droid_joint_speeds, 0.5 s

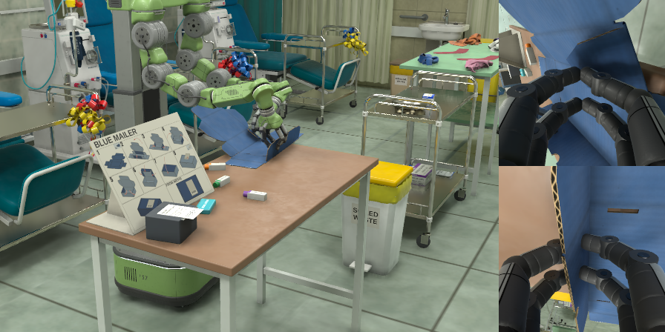R joints -1 10 47 48 57 -117 -139, 607 -112 45, 14 31 -94, -99 -1 -15, 0, tips 19 -7 144, 18 6 144, -18 3 143, -18 -11 143. L joints 7 -18 64 45 102 -128 -50, 454 40 53, -9 -83 -55, 6 55 -83, 0, tips 18 4 147, 18 -8 147, -18 -5 147, -18 7 147. Torso joints 683. Base. Camera 1568 -2400 794, -41 86 -32, 90 43 0

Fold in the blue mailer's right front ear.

[0.00, 0.00, 0.00, 0.00, 0.00, 0.00, 0.00, 1.00, 0.000, 0.000, 0.000, 0.000, 0.000, 0.000, 0.000, 0.000, 0.000, 0.000, 0.000, 0.000, 0.32, 0.35, 0.01, -0.34, 0.18, -0.35, 0.13, 1.00, 0.000, 0.002, -0.001, 0.000, 0.000, 0.000, 0.000, 0.000, 0.000, 0.000, 0.000, 0.000, 0.000, 0.000, 0.000, 0.000]
